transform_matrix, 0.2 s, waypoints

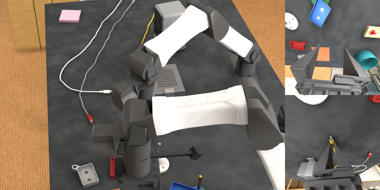R 418 -4 13, 6 -20 -98, 96 28 1, 10. L 399 291 115, 0 0 -100, -2 100 0, 75. Camera 459 974 1023, -3 -75 -66, -100 3 1
right matrix: -0.271 0.960 0.065 0.418 0.939 0.279 -0.202 -0.004 -0.212 0.006 -0.977 0.013; gripper: 0.010
left matrix: -1.000 -0.021 -0.004 0.399 -0.021 1.000 -0.001 0.291 0.004 -0.001 -1.000 0.115; gripper: 0.075

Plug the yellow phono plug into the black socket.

right matrix: -0.277 0.958 0.071 0.420 0.938 0.285 -0.197 -0.002 -0.209 0.012 -0.978 0.015; gripper: 0.000
left matrix: -1.000 -0.020 -0.004 0.399 -0.020 1.000 -0.001 0.291 0.004 -0.001 -1.000 0.115
